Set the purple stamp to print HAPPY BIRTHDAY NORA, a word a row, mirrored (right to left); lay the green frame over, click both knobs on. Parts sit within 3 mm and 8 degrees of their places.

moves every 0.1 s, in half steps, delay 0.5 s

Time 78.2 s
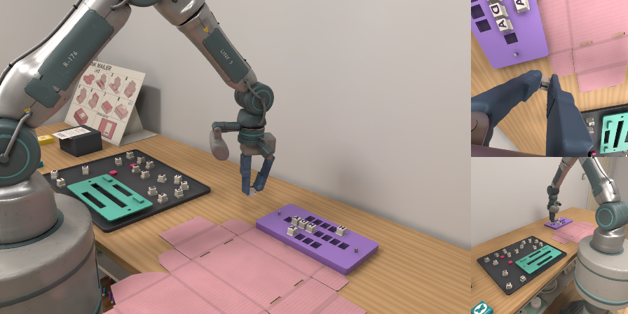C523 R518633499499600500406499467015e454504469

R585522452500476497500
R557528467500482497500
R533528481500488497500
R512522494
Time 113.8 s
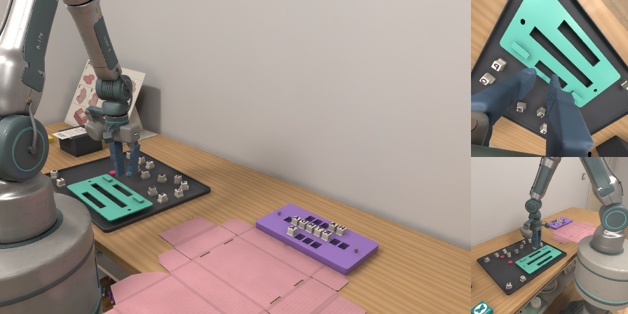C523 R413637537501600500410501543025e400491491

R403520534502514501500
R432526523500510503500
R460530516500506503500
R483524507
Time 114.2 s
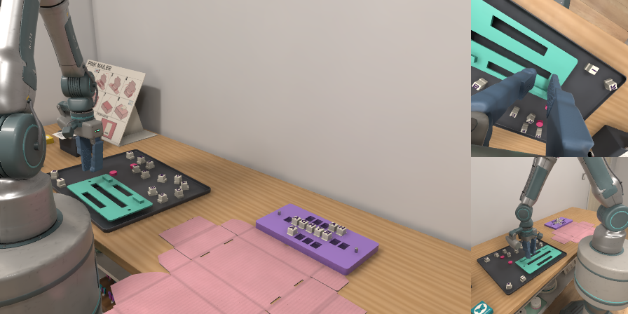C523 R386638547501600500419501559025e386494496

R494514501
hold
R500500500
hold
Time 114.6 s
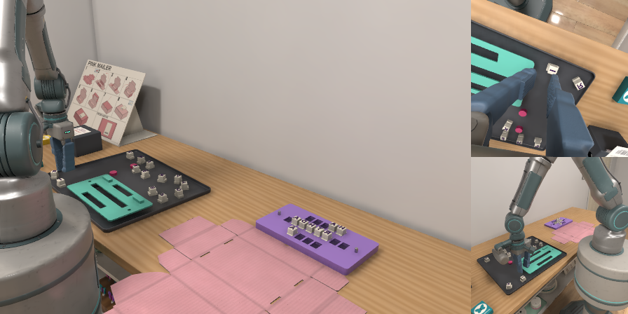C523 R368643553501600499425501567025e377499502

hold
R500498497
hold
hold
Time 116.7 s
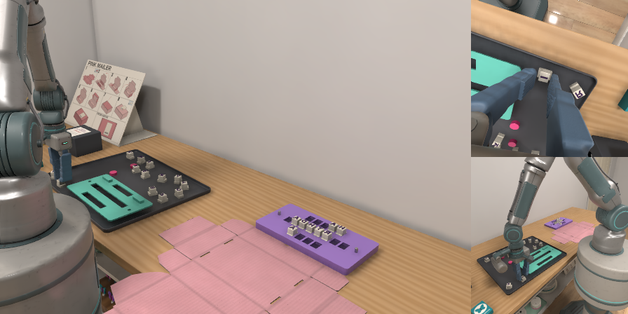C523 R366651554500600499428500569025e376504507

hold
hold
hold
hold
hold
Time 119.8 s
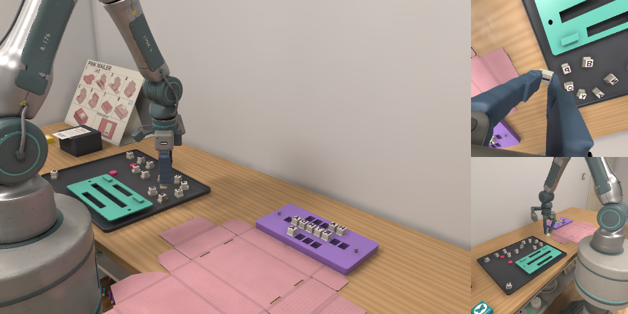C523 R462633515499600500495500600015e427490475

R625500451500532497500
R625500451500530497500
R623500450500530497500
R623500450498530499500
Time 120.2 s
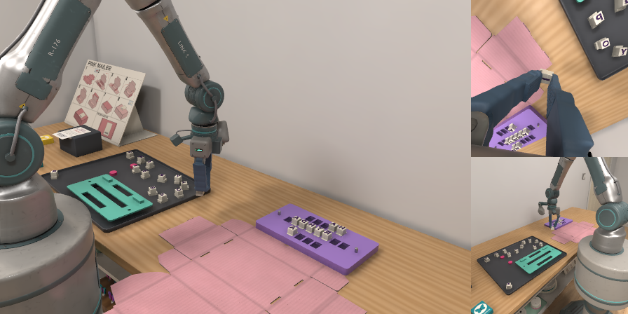C523 R489633504499600501520499598015e441495470

R626500449498528499500
R625502451500526497500
R623504450500522497500
R621508450498520496500
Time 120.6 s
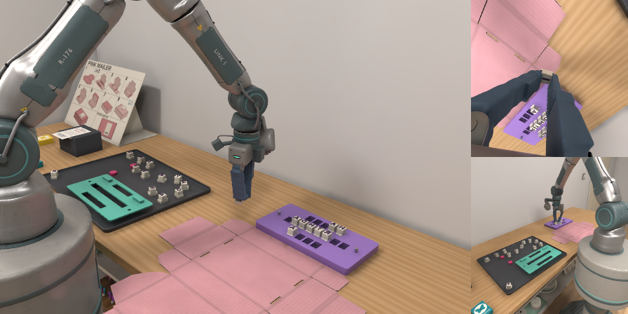C523 R515633493500600501543500590015e454503465

R609514457500518497500
R593522465500516497500
R564528474500510497500
R536532486500506497500
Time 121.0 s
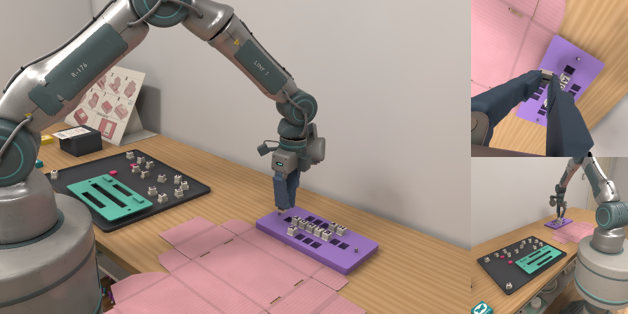C523 R542633482500600500560500580015e469516460

R513524495
R502514501
R499504502
hold
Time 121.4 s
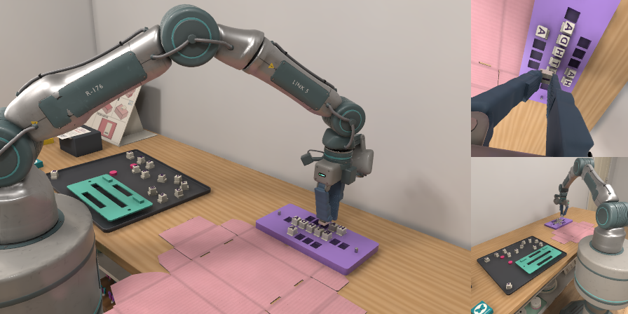C523 R564637473500600500570500572015e480533456

R497498500
hold
hold
hold
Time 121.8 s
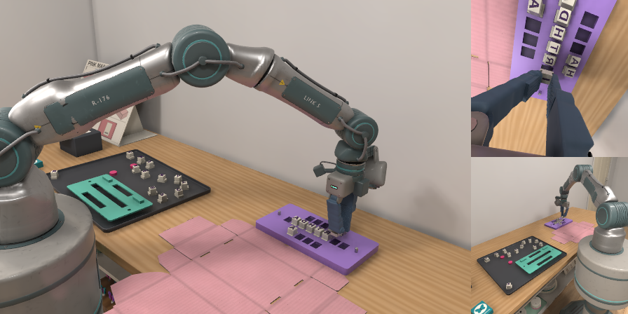C523 R567642472501600500571500571015e482536456

hold
R496498502
R495498504
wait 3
R498506499
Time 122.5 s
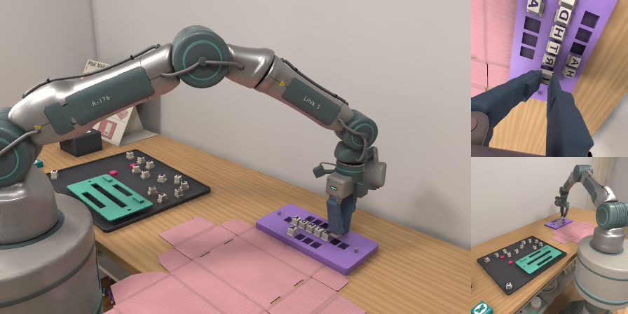C523 R567642472501600500571500571015e482536456

R498516499501500498500
R498520499
R497514500
R497512500
R497510500
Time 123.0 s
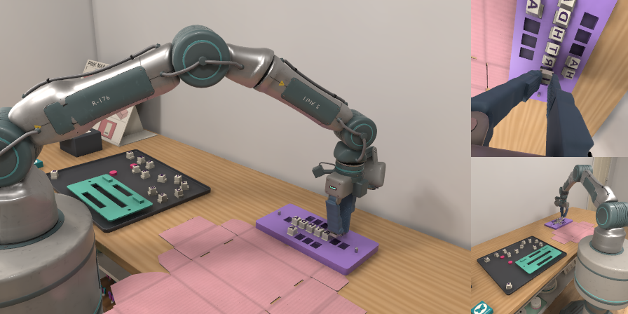C523 R567643472501600500571500571015e482537456

R497510500
R497512500
R497512500
hold
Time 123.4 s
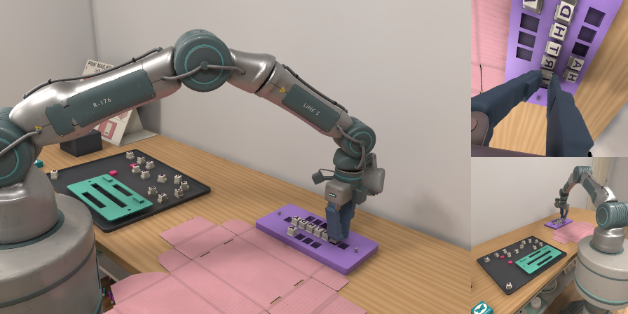C523 R567647472501600500571499571015e483538456

hold
R497500500498500499510
R497500500498500499507
hold
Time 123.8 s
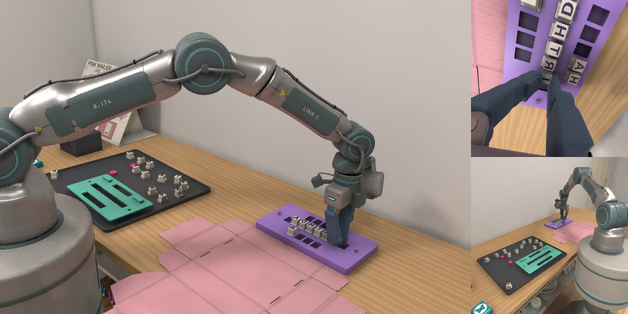C523 R567649472501600500571499571015e483540456

hold
R497494500
hold
hold
hold
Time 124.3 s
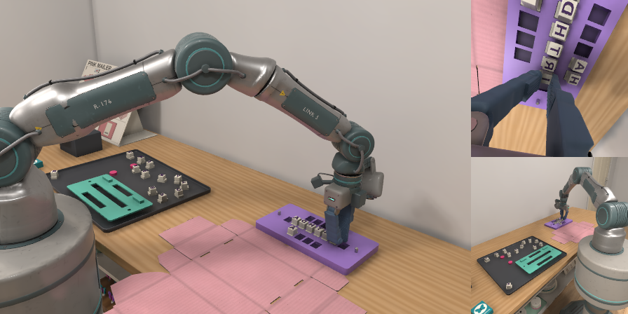C523 R567649472502600500571499571020e483540456

R499494502
R499490502
R499480502
R493468503501500498503
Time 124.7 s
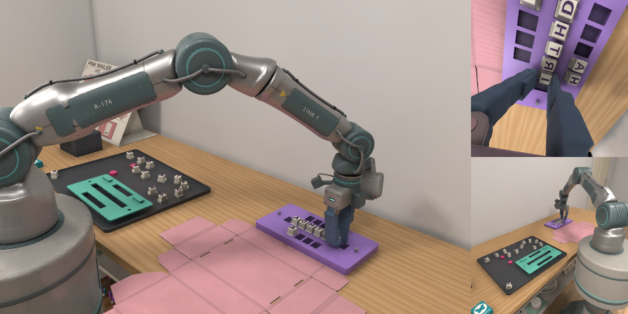C523 R567649472502600500571499571022e483539456

R475456512
R451450522500496500500
R419458536499492502500
R393470547499490502500
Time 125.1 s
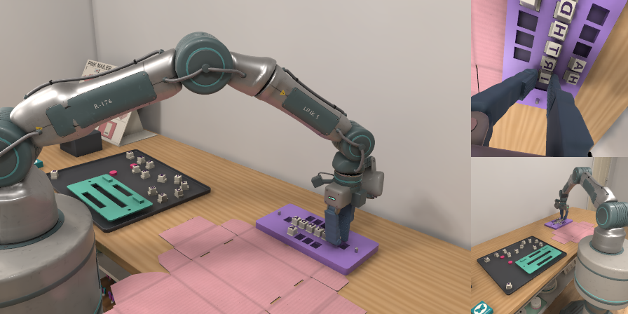C523 R568648472502600500571499571022e483539457

R382482554500490500500
R379490554500490500500
R379496554500488503500
R379496554500486503500
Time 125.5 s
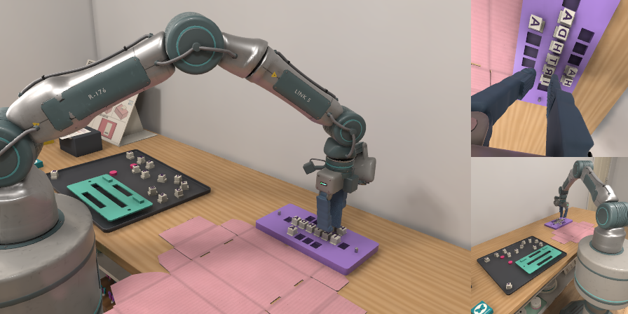C523 R558639477502600500569499573025e476526458

R380498553500486503500
R379498554499484502500
R380498555499484502500
R380498555500484503500
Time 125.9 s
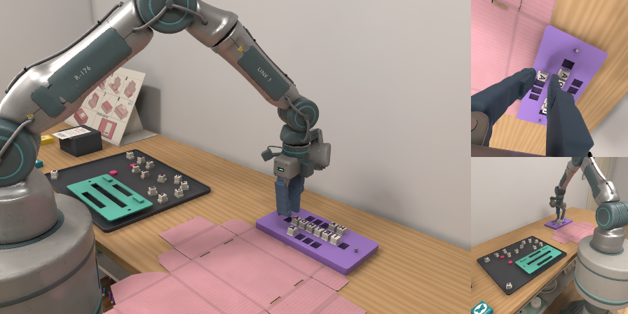C523 R532637488502600500562498578025e462510464

R382498554500484503500
R382498554502482501500
R382498554502482501500
R382498554500482503500
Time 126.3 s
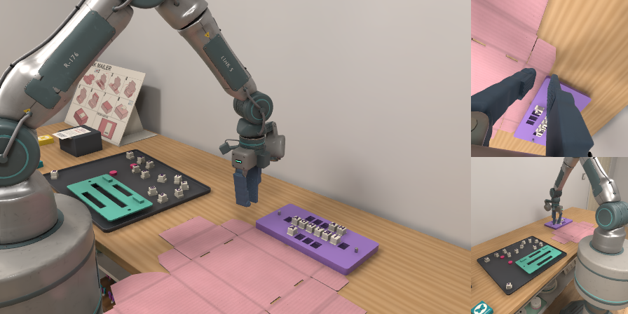C523 R507637500502600500553499585025e449501470

R382498554500482503500
R382498554500482503500
R382496554500482503500
R380498555500482503500
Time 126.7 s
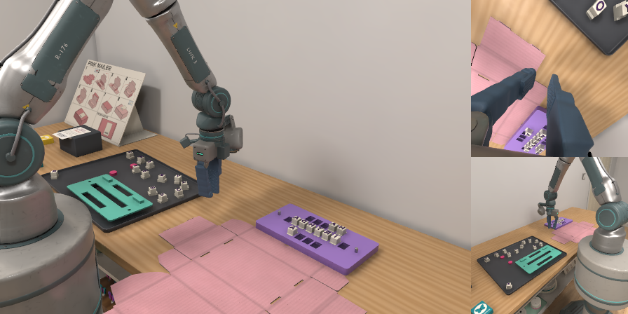C523 R481637512502600500542499591025e437495476

R382498556500482503500
R383498555502482501500
R383498555502482501500
R382498554500482503500
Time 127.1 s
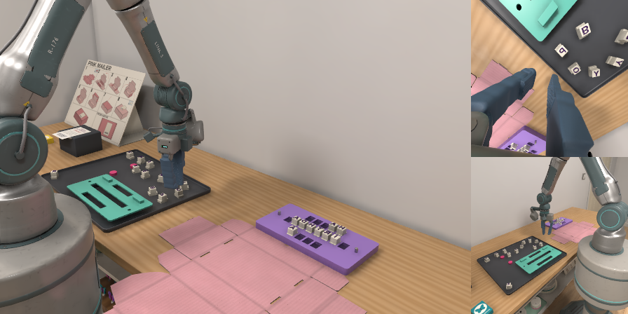C523 R456637523501600500529500596025e424492483

R382498554500482503500
R383498555500484503500
R382498556500484503500
R380498555500486503500
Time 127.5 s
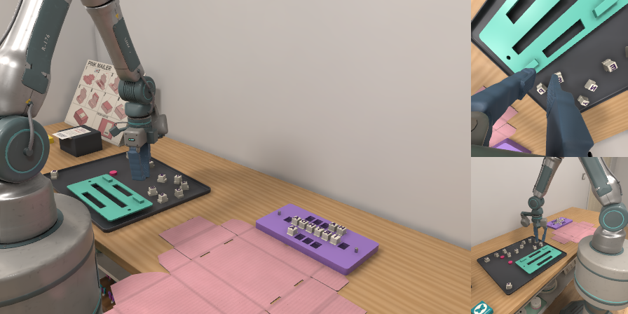C523 R430637535502600500516500599025e410491489

R382498556500486503500
R382498556500486503500
R382504556502488504500
R383508555502490504500
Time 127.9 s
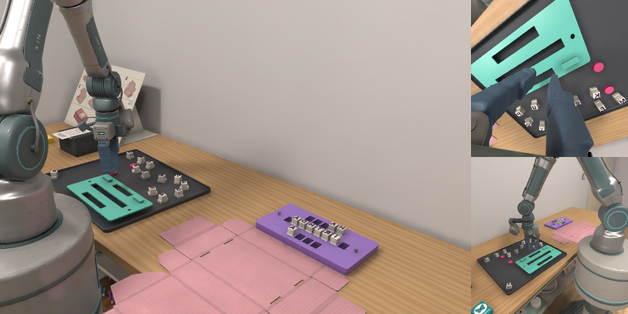C523 R405637547501600499503500600025e397493495

R394514550500490503500
R407520545502492501500
R435526530502494501500
R460530518
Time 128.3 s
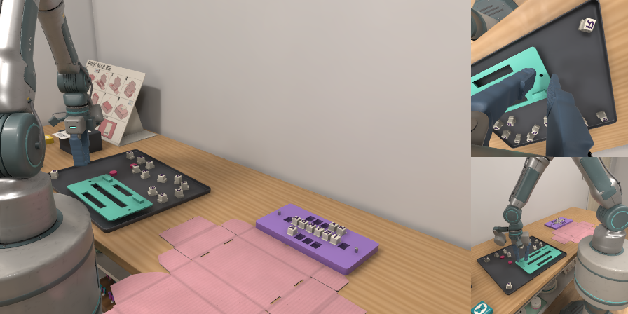C523 R379637559501600500494500600025e384497501

R484522508
R496514502
hold
R498502499
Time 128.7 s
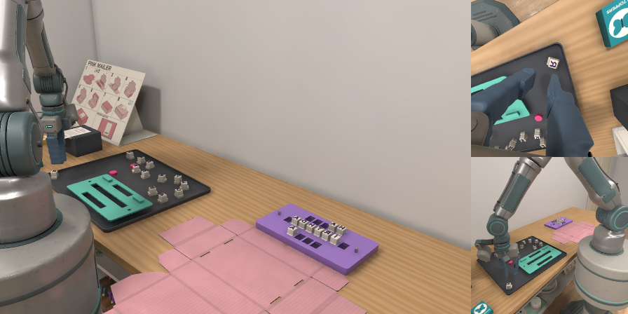C523 R360642567501600499487501599025e374504507

hold
hold
hold
hold
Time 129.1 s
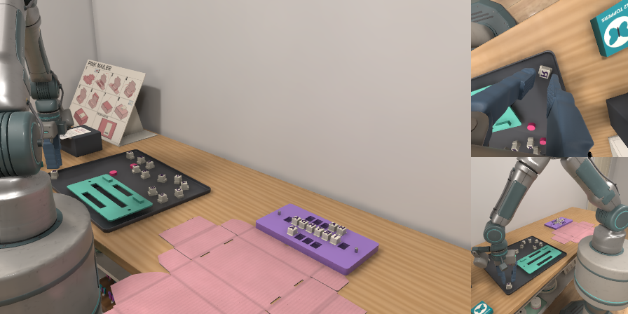C523 R358646568500600500487500599025e372507510

hold
R502496497
hold
R502498497
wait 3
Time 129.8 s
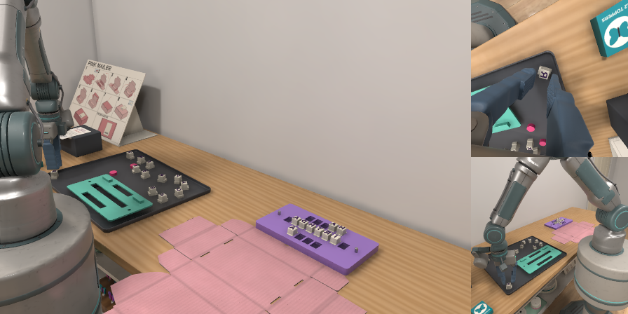C523 R358646569500600500487500599025e372507510

R497508498
R497518498500498500500
R498520499
R498514499
R500510497
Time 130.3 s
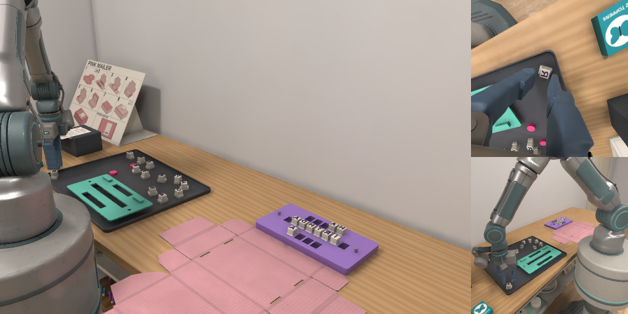C523 R358646569500600500487500599025e372507510

R500504497
R501502498
hold
R498498499500500500475
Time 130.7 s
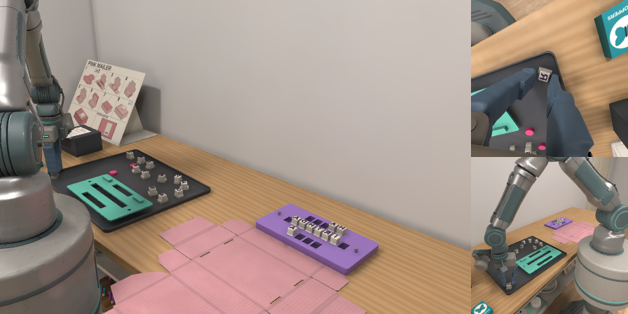C523 R358650569500600500486500599025e372510512

hold
hold
hold
hold
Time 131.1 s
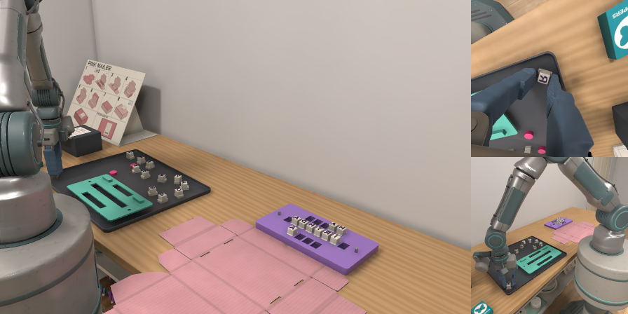C523 R358652569500600500486500599025e372511513

hold
R500482497
R502464497
R510442492500502500500
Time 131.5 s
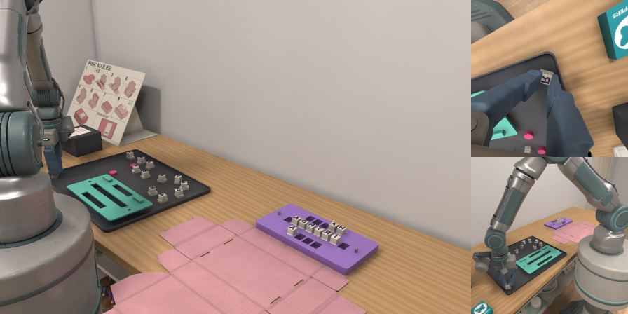C523 R358651569500600500486500599015e371511513

R526430484500504500500
R559434468500508500500
R591448454500510500500
R607468445500512500500
R612482442498512499500
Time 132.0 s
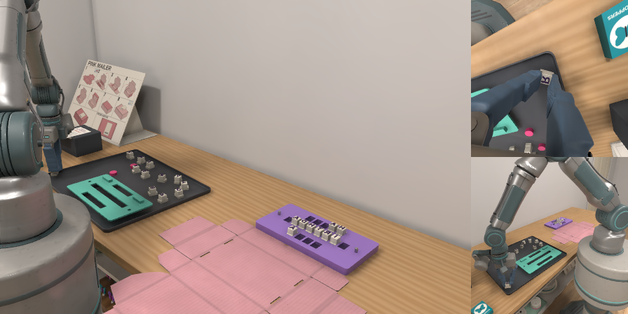C523 R358647569500600500486500599015e373506509

R615492441500514497500
R615496441500514497500
R615498441500516497500
R615498441498518499500
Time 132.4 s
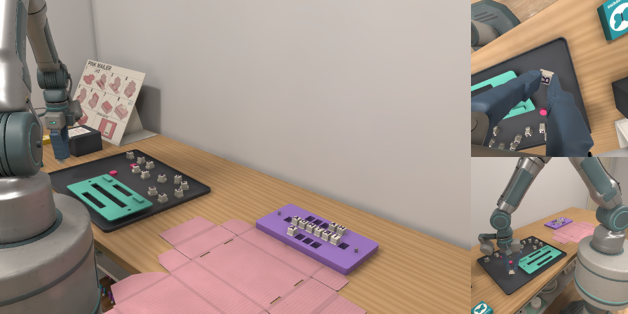C523 R373634562499600501492499600015e383496499

R615498441498518499500
R615498441500518497500
R615498441498518496500
R615498441498518496500
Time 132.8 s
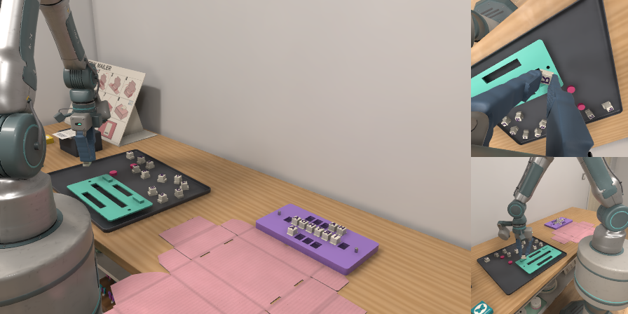C523 R397633549499600501503499600015e396491492

R616500442500520497500
R617500441500520497500
R617500441500520497500
R616498442500520497500
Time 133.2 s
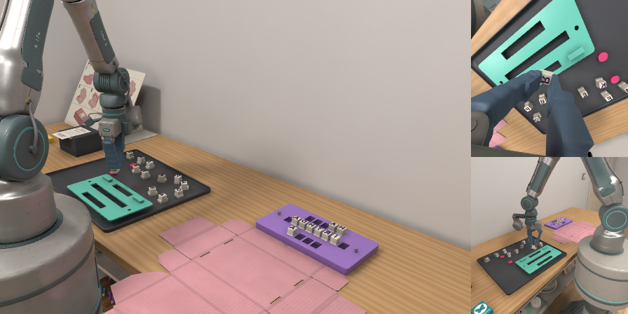C523 R422633537499600501516500599015e408489486

R616498442498520499500
R616498442498518499500
R616500442498518496500
R616500442498520496500
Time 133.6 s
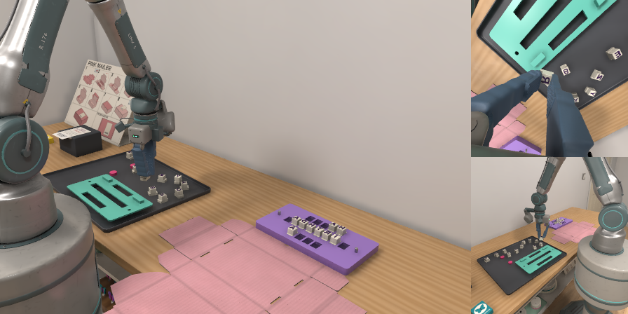C523 R447633525500600500530500595015e420489480

R616498442498520499500
R616500442498518499500
R616500442500516497500
R617500445500516497500
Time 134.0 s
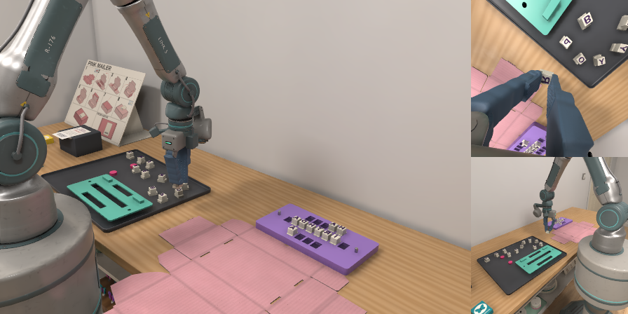C523 R472633513499600500543500590015e432492474

R615500444500516497500
R618500444498516499500
R618502444498514499500
R614508446500512497500
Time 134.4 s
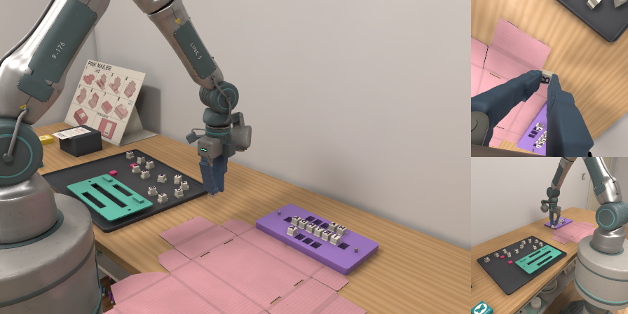C523 R497633501499600500555501583015e445497469

R602516449500510497500
R587522456500508497500
R562528470500506497500
R536530484500504497500
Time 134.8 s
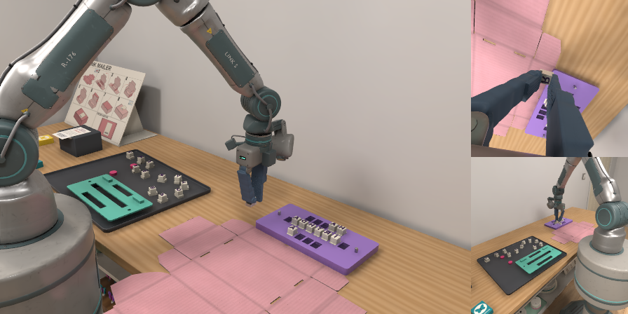C523 R522633488499600499565501576015e458506463

R513522495
R503512500
R497506500
R497502500
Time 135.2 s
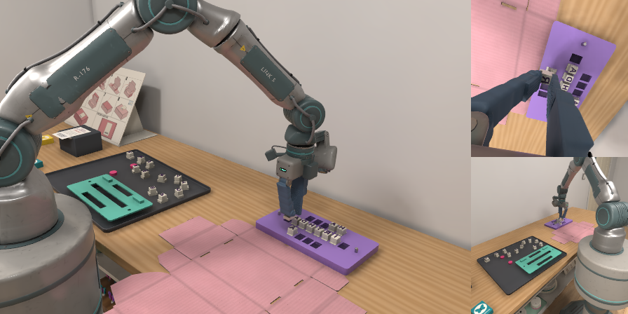C523 R543637478500600500570501571015e470517459

hold
hold
hold
hold
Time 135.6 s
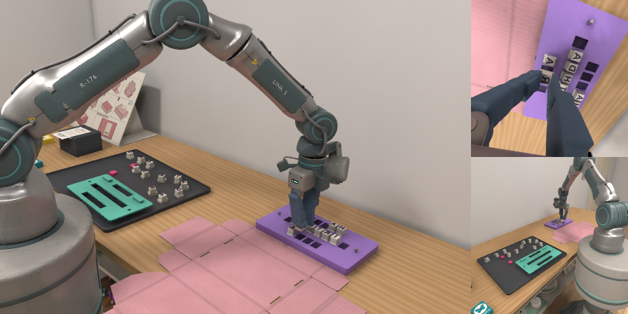C523 R546642477500600499571500571015e472520459

hold
R496498502
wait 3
R497506500
R496516502
R499520502
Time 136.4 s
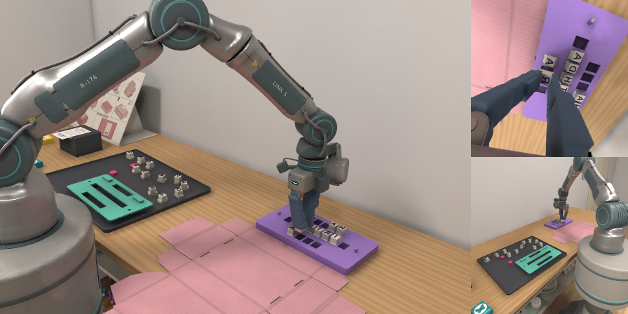C523 R546642477500600499571500571015e472520459

R499516502
R497512500
R497510500
R497508500
R497510500
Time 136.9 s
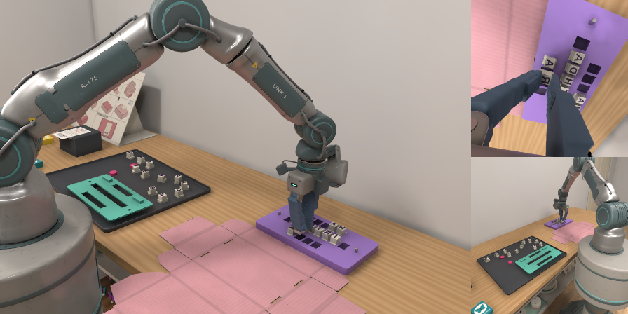C523 R546645477500600499571500571015e473522459

hold
hold
R497502500
R497496500
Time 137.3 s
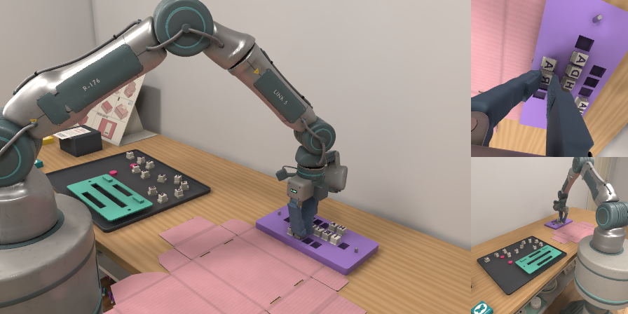C523 R546647477500600499571500571015e474523460

R497490500
R497488500
R497488500
hold
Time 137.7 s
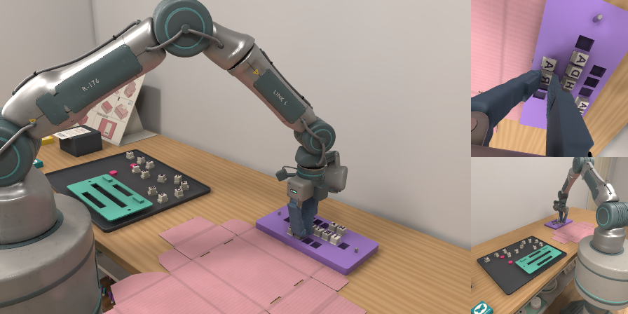C523 R546647477500600499571500571015e474523460

hold
hold
R496498499
R496500499
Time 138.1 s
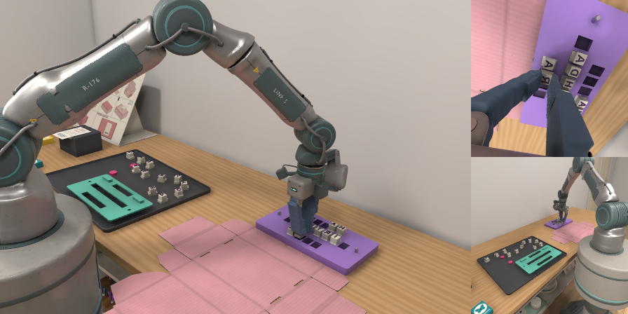C523 R546646477500600499571500571015e473522459

R497502500
R498504499
R498506499
R497506500
R497504500
R497504500
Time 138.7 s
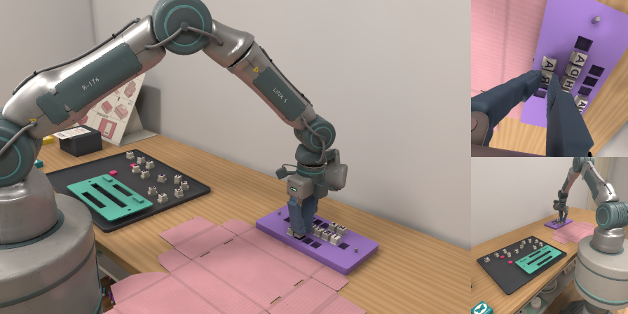C523 R546646477500600499571500571015e473522459

hold
hold
hold
R497496500498500499510
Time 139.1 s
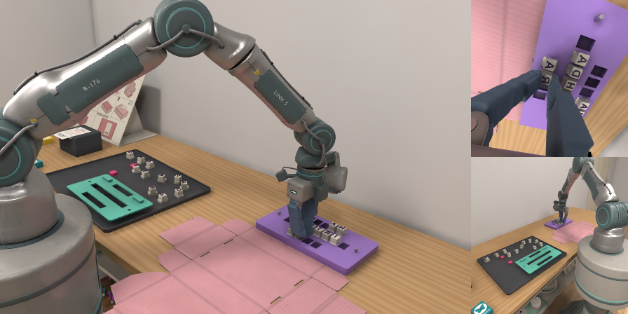C523 R546648477500600499571500571015e474523460

R497496500500500500506
R497496500500500500500
hold
R497498500
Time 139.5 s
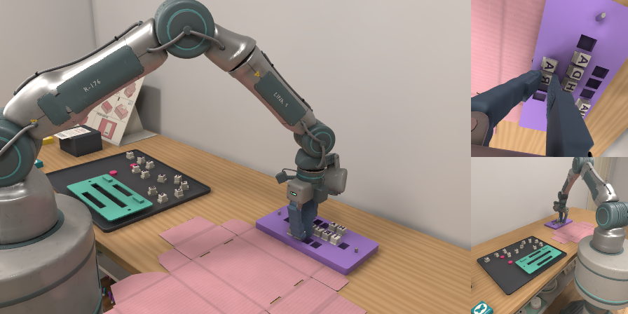C523 R546649477500600499571500571015e474524460

hold
hold
R499494502
R499490502
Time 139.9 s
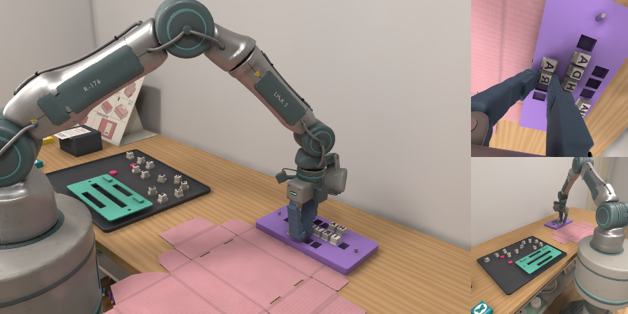C523 R546649477500600499571500571021e474523460

R499480502
R495468504500500500504
R476456513
R453452525
R421458542
R397472557
